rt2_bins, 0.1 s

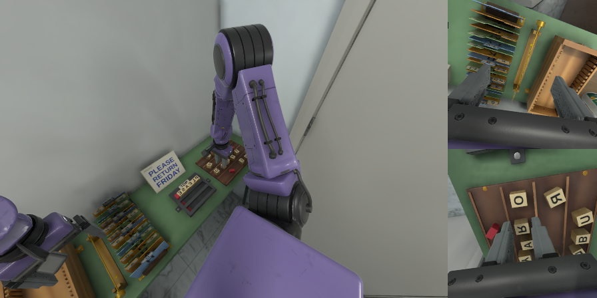R 353 -460 50, 0 0 -100, 100 -9 0, 30. L 420 58 212, 0 0 -100, 0 100 0, 94. Base. Head -58 46. Camera 93 -69 633, 37 -59 -72, -85 -53 0

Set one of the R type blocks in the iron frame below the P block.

0 127 128 127 128 128 128 174 128 128 128 128 128 128 0 128 128 128 128 128
